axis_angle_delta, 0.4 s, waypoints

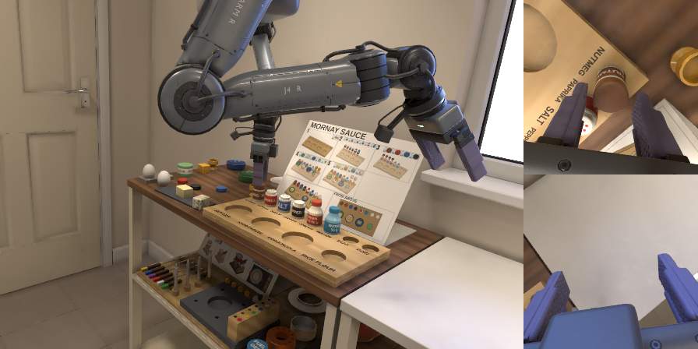R 373 -262 294, 61 -4 -79, 5 -100 9, 94. L 134 282 93, 0 0 -100, 45 89 0, 47. Base. Camera -137 -888 453, 22 94 -27, 98 -20 9

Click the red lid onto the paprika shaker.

right position: 0.0 0.0 0.0
left position: -2.5 2.6 1.7; rotation: 0.01 0.00 -1.00 2.9; gripper: 5.7
base: 0.0 0.0 0.0
